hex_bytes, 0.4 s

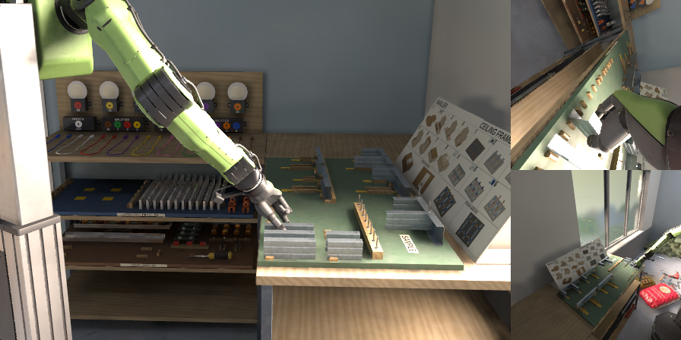R 74 530 1294, 57 78 -25, 17 18 97, 13, tips 15 32 124, 24 58 126, 6 60 125, -10 40 66. Base. Camera 579, 0 28 96, 100 0 0

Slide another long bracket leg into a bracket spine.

80E7E08198018097FBFFB7FF8498038027B87F68007B1802800800800800800800
